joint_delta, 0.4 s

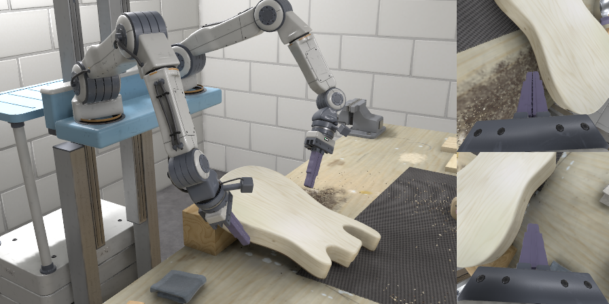R joints 22 58 93 53 44 91, 759 -234 965, 19 53 -83, 42 -80 -42, 0. L joints 7 58 92 52 47 110, 757 107 974, 3 -57 -82, -36 -77 53, 0. Torso joints 862. Camera 1295 -1088 1531, -53 78 -34, 83 55 -2

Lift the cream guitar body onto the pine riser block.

R458520468483506546500 L474548432462542586505
